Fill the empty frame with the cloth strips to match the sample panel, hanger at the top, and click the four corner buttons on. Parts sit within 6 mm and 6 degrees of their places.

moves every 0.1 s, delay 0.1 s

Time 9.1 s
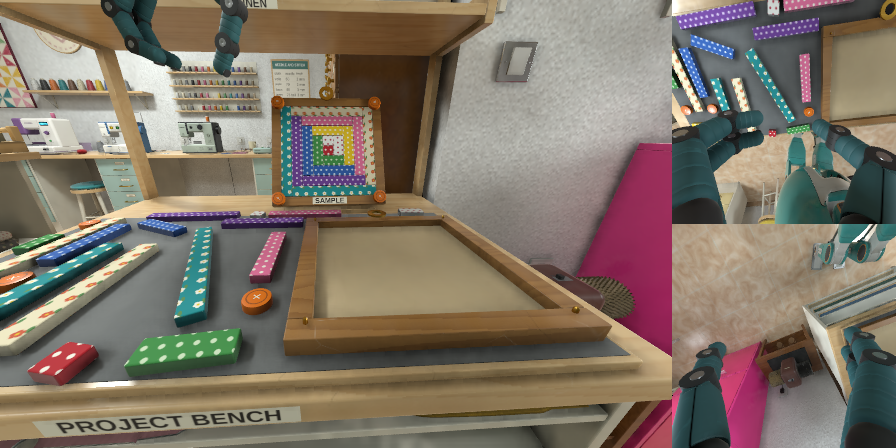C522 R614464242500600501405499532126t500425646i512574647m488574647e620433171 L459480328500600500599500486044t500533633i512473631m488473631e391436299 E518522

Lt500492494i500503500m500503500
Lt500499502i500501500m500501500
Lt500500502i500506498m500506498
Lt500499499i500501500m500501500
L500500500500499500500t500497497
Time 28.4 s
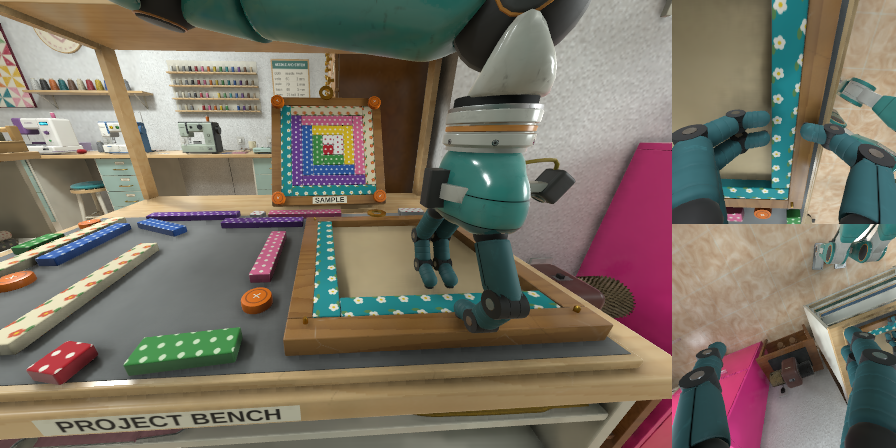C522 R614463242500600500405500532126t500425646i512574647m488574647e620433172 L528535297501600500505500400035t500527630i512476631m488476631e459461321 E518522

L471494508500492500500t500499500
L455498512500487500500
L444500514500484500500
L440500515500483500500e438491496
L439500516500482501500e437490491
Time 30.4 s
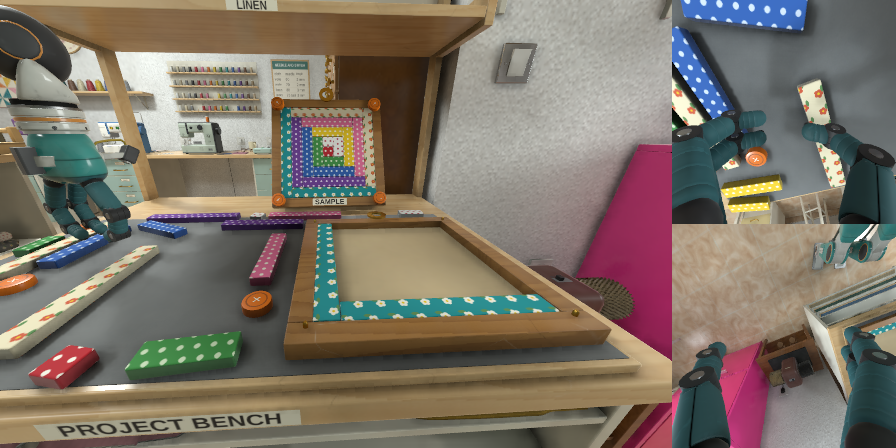C522 R614464242500600500405500532126t500425646i512574647m488574647e620433171 L403534331500600500597500475035t500527630i512475631m488475631e370443273 E518522

L440501515501483500500
L441503514500483501500
L452506512500486501500
L465508510500490501500
L480506506500494501500
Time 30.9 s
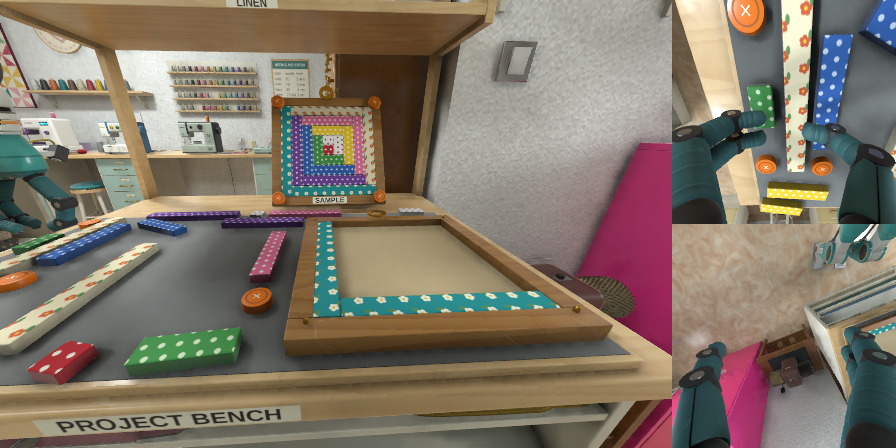C522 R614463242500600501405500532126t500425646i512574647m488574647e620433172 L377535338501600500600499501035t500527630i512475631m488475631e370444273 E518522

L491503502
L497502500501499500500
L499501500
hold
hold
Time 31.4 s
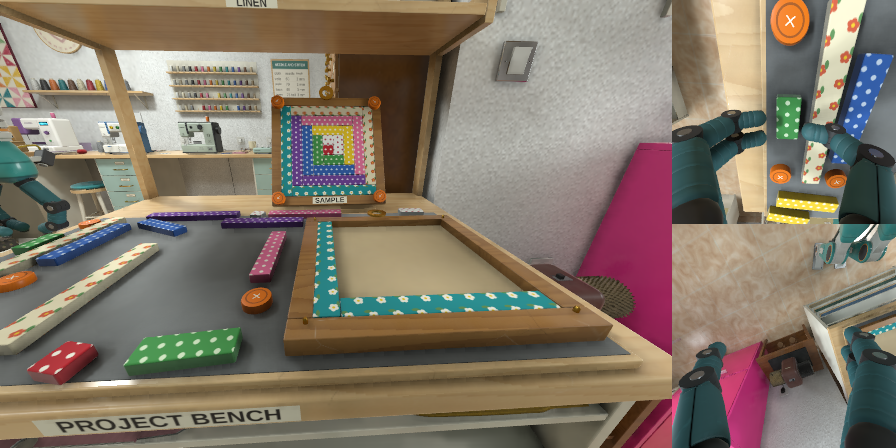C522 R614463242500600500405500532126t500425646i512574647m488574647e620433172 L373537339501600501600499505035t500527630i512475631m488475631e370444273 E518522

hold
L500505500500499501500
L500510501
L500511501500499500500
L500507500
L499504499
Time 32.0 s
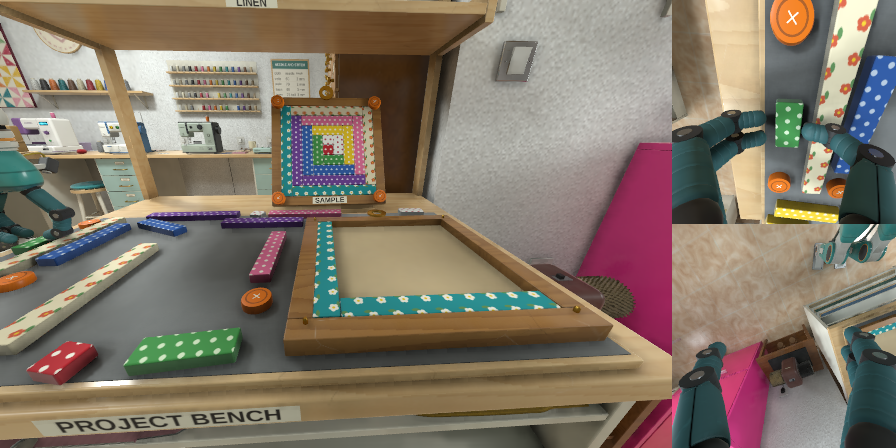C522 R614463242500600500405500532126t500425646i512574647m488574647e620433172 L373541340500600501600500507034t500526629i512475631m488475631e370445275 E518522

L498503499
L496503499
L494503499
L493503499
L493502499
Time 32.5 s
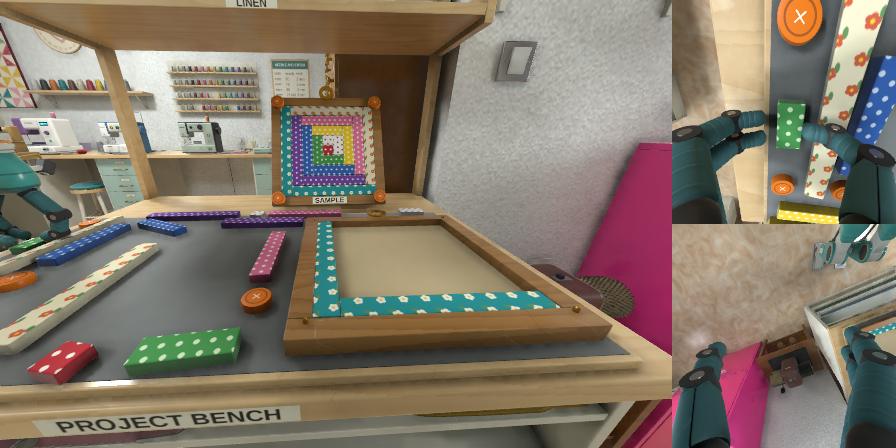C522 R614463242500600500405500532126t500425646i512574647m488574647e620433172 L371541340500600501600499507035t500526629i512475631m488475631e370445275 E518522

L493501499
L493501500
L493500500
L495500499
L497500499
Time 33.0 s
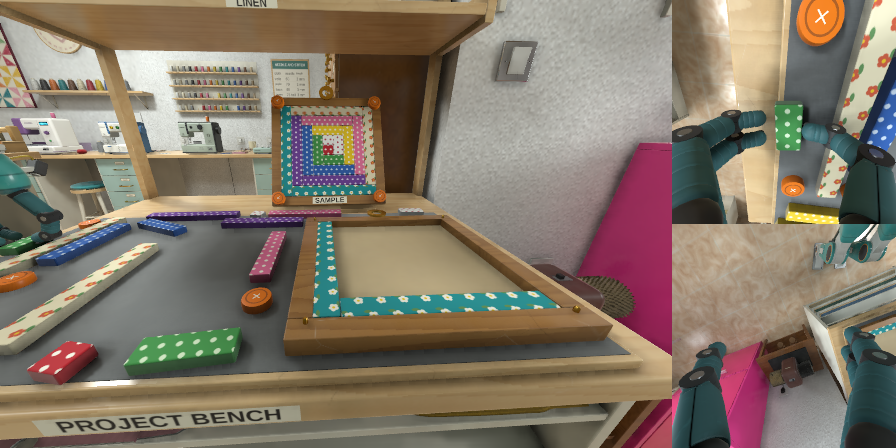C522 R614463242500600500405500532126t500425646i512574647m488574647e620433172 L367541339500600501600500506035t500527630i512475631m488475631e370445275 E518522

L498499500
hold
hold
hold
L500495500
L502489500
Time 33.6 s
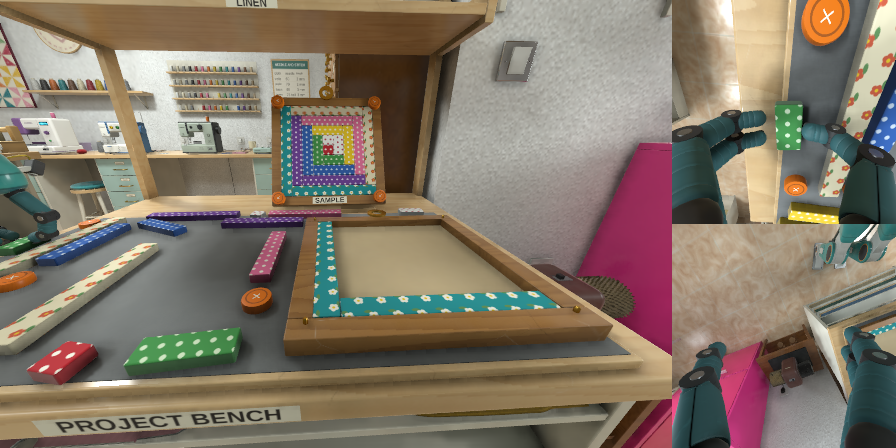C522 R614463242500600500405500532126t500425646i512574647m488574647e620433172 L367540339500600501600500507035t500527630i512475631m488475631e370445274 E518522

L509485501
L518485502500501500500
L532494502
L541504503499501500500
L530506502499501500500
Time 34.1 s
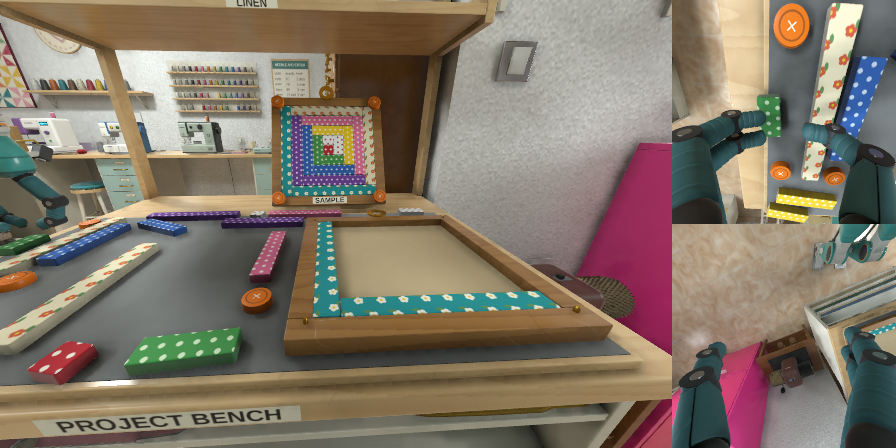C522 R614463242500600500405500532126t500425646i512574647m488574647e620433172 L378536340500600501600500506035t500527630i512475631m488475631e370444274 E518522

R500500500 L513504501
L503502500
hold
hold
hold
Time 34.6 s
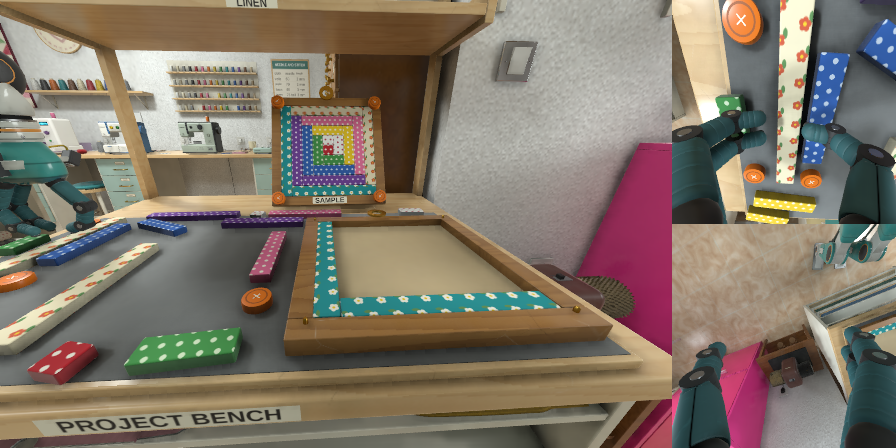C522 R614463242500600500405500532126t500425646i512574647m488574647e620433172 L383537340500600500600500505035t500527630i512475631m488475631e371444275 E518522

hold
L501507499500500499500
L502512499
L501510500
L500505500
L498503500
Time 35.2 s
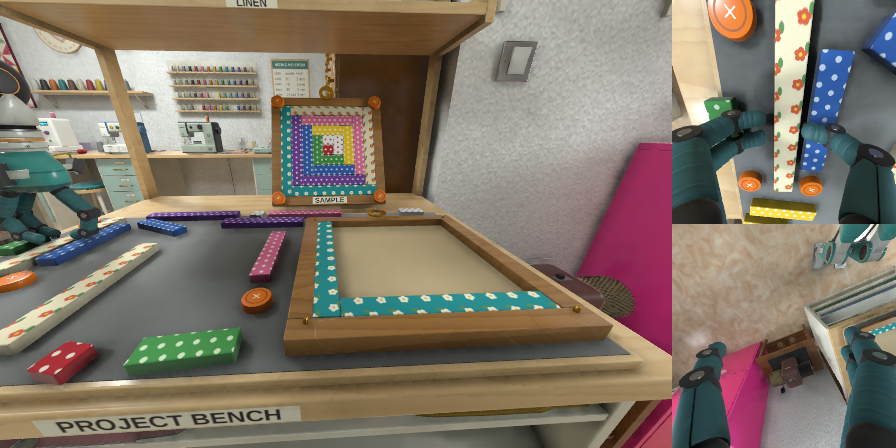C522 R614463242500600501405500532126t500425646i512574647m488574647e620433172 L384541340501600500600499505034t500526629i512475631m488475631e371445276 E518522

L497503500
L496503499
L495503499
L493504499t500501502
L492504499
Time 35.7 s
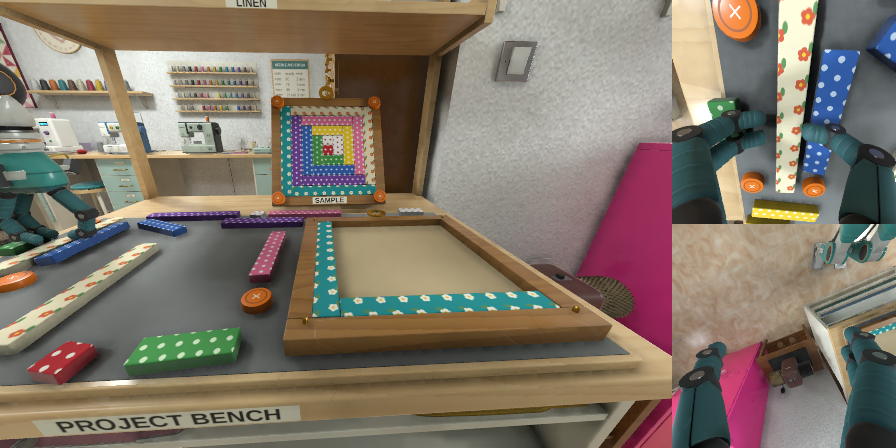C522 R614463242500600500405500532126t500425646i512574647m488574647e620433172 L382541340501600500600499505034t500526629i512475631m488475631e371445276 E518522

hold
hold
L498503499
hold
hold
L500503499499500503500i500503499m500503500
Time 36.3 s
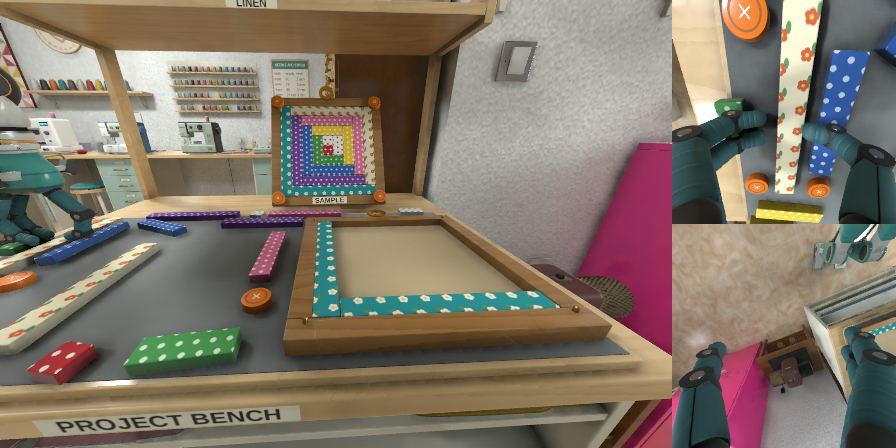C522 R614463242500600500405500532126t500425646i512574647m488574647e620433172 L381541340501600500600498505035t500527629i512475631m488475631e371445276 E518522

L501503500499500505500i500506500m500505500
L502503500500500504500t500500501m500505500
Lt500500501i500505500m500505500
L500504500t500501501i500505500m500505500
Lt500499500i500501499m500501499
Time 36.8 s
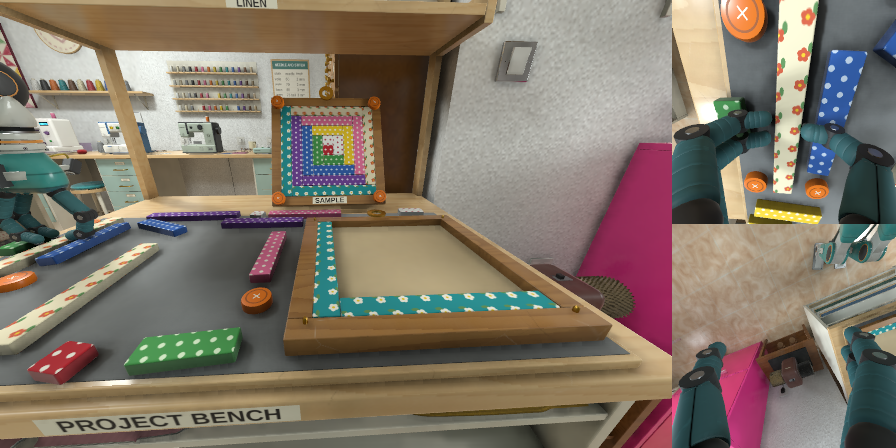C522 R614463242500600500405500532126t500425646i512574647m488574647e620433172 L382541340498600501600502505027t500525629i512481631m488481631e371445276 E518522

Lt500496500i500503499m500502499
Lt500494499i500504498m500504498
L499503499
Lt500495500i500504499m500504499
Lt500495499
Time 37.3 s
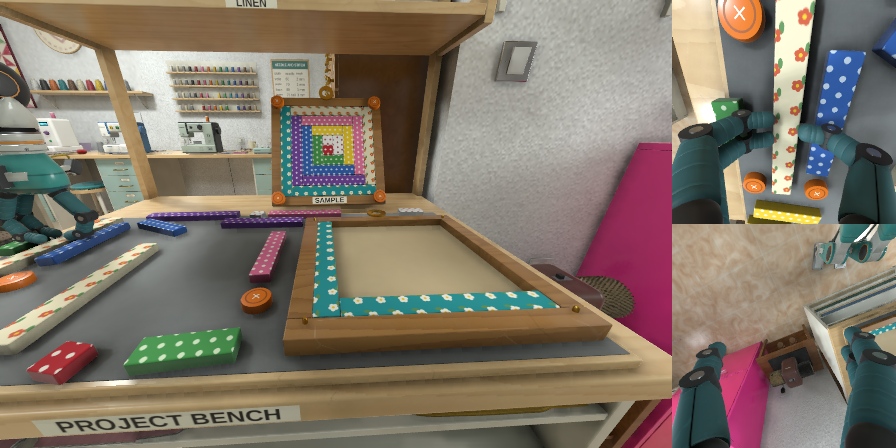C522 R614463242500600500405500532126t500425646i512574647m488574647e620433172 L382541340498600501600502505022t500522628i512483630m488483630e371445276 E518522

Lm500504499
Li500505498
L499501499
L499497499
L500490499
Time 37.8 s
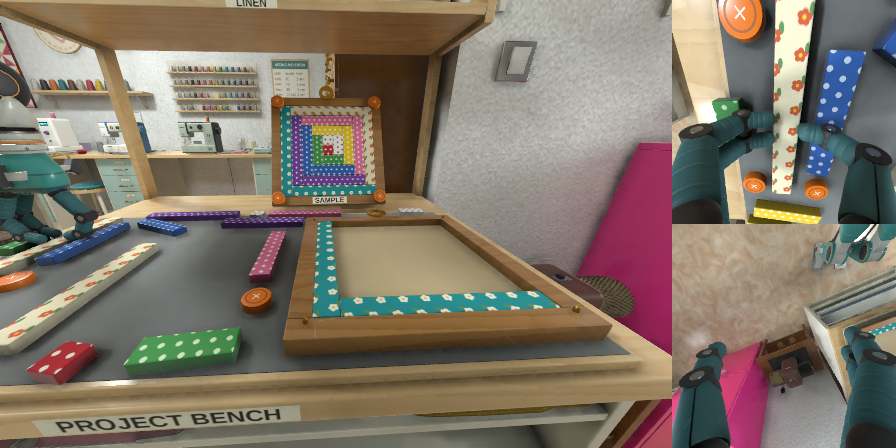C522 R614463242500600500405500532126t500425646i512574647m488574647e620433172 L382540340497600500600503505021t500522629i512484630m488484630e371445276 E518522

L506483500
L516480500
L533481499
L548485499
L556493499
